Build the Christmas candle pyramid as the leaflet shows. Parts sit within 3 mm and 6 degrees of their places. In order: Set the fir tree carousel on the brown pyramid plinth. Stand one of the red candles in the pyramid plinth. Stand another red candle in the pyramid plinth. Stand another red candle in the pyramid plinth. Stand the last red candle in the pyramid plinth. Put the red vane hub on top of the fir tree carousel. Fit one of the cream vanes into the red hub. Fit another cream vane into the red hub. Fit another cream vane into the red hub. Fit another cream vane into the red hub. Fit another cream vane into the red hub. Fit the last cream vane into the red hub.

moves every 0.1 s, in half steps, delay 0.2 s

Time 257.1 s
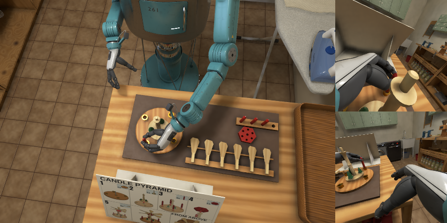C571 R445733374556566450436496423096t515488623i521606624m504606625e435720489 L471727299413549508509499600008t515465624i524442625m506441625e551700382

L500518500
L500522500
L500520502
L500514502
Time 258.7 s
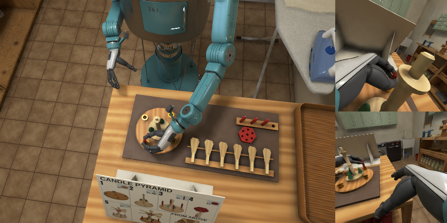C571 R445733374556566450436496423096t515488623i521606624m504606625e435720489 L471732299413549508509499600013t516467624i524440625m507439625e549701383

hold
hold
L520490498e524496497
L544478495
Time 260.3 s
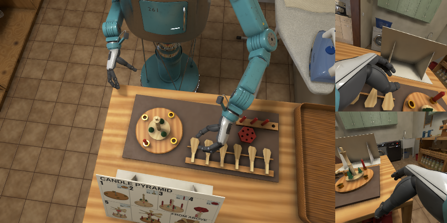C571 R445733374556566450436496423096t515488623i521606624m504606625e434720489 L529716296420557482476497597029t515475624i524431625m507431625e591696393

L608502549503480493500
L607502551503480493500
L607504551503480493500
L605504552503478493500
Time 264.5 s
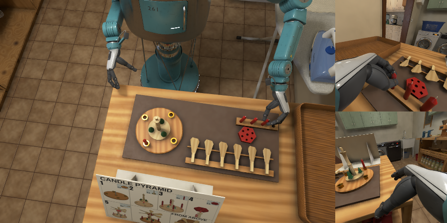C571 R445733374556566450436496423096t515488623i521606624m504606625e435719489 L601735322451570449428500569008t515465624i524442625m506442625e623678430

L492422502
L481404506
L457402511500502500500
L432412516
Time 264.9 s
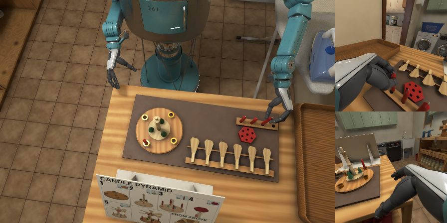C571 R445733374556566450436496423096t515488623i521606624m504606625e435719489 L600724322451570449428500569007t515464624i524443625m506442625e625670431

L406438521
L391468527500502502500e493542487
L383494528e483580477
L381508529500502500500e470602465
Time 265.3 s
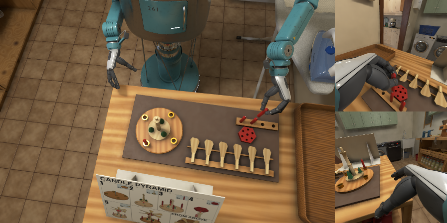C571 R445733374556566450436496423096t515488623i521606624m504606625e435719489 L587706325451571449428501570007t515464624i524443625m506442625e626661430

L379514529500502500500e457610458
L379516529e443606451
L381514527500502500500
L381516529
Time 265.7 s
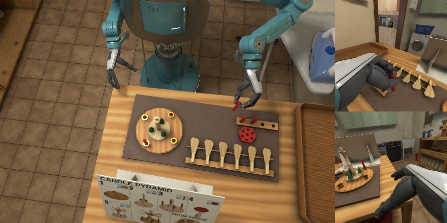C571 R445733374556566450436496423096t515488623i521606624m504606625e435720489 L564706331450570449429500570007t515464624i524443625m506442625e620681424

L381518529502502500500
L381516527e401570447
L380516521500502502500e395558448
L378516513e388548454
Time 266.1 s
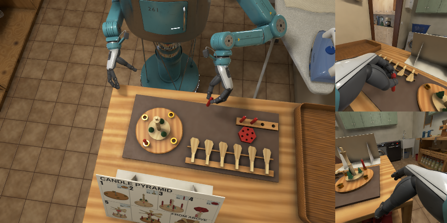C571 R445733374556566450436496423096t515488623i521606624m504606625e435719489 L535710338450571450430500571007t515464624i524443625m506442625e602702412

L378516501500502500500e385536456
L378514491500504500500e386522460
L379516478e388512464
L381514469e391500467
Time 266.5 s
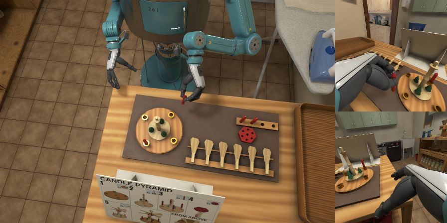C571 R445733374556566450436496423096t515488623i521606624m504606625e435720489 L512713341449570451430500572007t515464624i524443625m506442625e578712402

L384514463t500489497m500507497e396490472
L390516460500502502500e403484477
L413520467
L440526476
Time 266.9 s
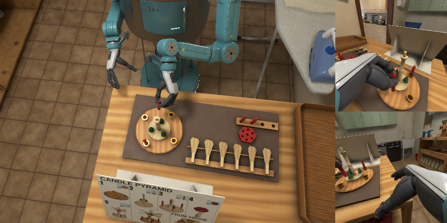C571 R445733374556566450436496423096t515488623i521606624m504606625e435720489 L483716335448571451431500573007t515464624i524443625m506442625e554713395

L469532486
L489534494500502500500
L500522498
L502508500
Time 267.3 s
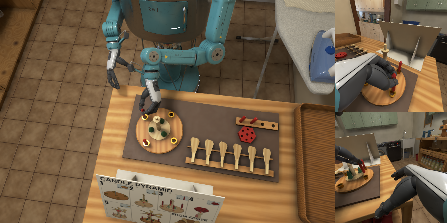C571 R445733374556566450436496423096t515488623i521606624m504606625e435720489 L468722330448570452432500573007t515464624i524443625m506442625e542711394

hold
hold
hold
L498504500502500491500e492490491
L496510501505500485500e488480480
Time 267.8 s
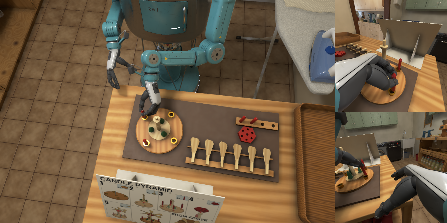C571 R445733374556566450436496423096t515488623i521606624m504606625e435720489 L468725330448570452432500574007t515464624i524443625m506442625e542712395

L496510499503500487500e494482481
L500510500e500490488
L502510500e503496495
L502512500e502500500
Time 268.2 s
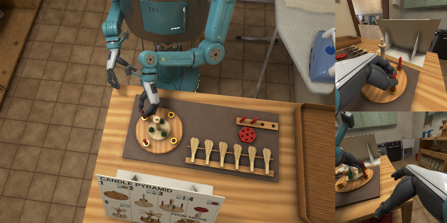C571 R445733374556566450436496423096t515488623i521606624m504606625e435720489 L468726330452575454433503574007t515464624i524443625m506442625e541709392

L500514500
L500518500
L500520500
L500518500
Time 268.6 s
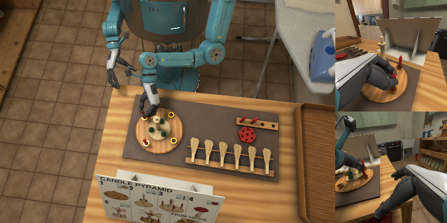C571 R445733374556566450436496423096t515488623i521606624m504606625e435719489 L468728330453575453433504574007t515464624i524443625m506442625e541709391

L500514500
hold
hold
hold
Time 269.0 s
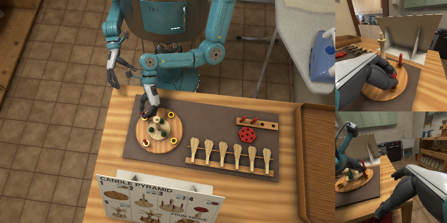C571 R445733374556566450436496423096t515488623i521606624m504606625e435719489 L468731330453575453433504574007t515464624i524443625m506442625e541709392

hold
Lt500494498i499503499m500503498
L500504500t500501500i500501500m500501500
Li500499500m500499500
L500502500t500502500i500498500m500498500
Lt500502500i500497500m500497500
Lt500502500i500497500m500497500
L500500500t500508500i500492500m500492500
hold
Li500494500
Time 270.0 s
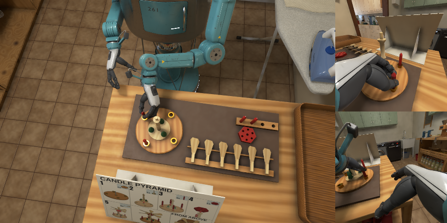C571 R445733374556566450436496423096t515488623i521606624m504606625e435720489 L468731330453575454433504574013t515468624i524440625m506439625e541710392

hold
L502498502
L511482512
L523466522
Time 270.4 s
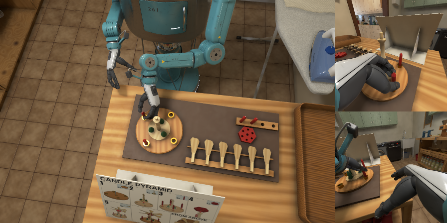C571 R445733374556566450436496423096t515488623i521606624m504606625e435720489 L468731330453575454433503574027t515474624i524432625m506432625e541710392

L538460525
L553462522500498500500e546500497
L578474512500498502500e571502500
L603488503i500499500m500499500e596504509
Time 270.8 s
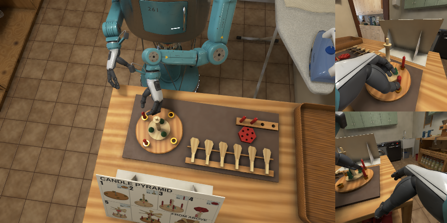C571 R445733374556566450436496423096t515488623i521606624m504606625e435720489 L473725334453575454433504574028t515475624i524432625m506432625e546710392

L616496500500498502500e608502520
L620494498t500501500e612494526
L620496498498498502500e613486534
L620496498i500499500m500499500e614478540
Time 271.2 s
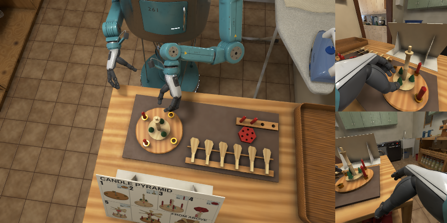C571 R445733374556566450436496423096t515488623i521606624m504606625e434720489 L490722335453575453432503573028t515475624i524432625m506432625e565711394

L620496498e612468546
L618496498500498502500t500501500e609456551
L620496500e606444558
L620496500498498502500i500499500m500499500e601434563
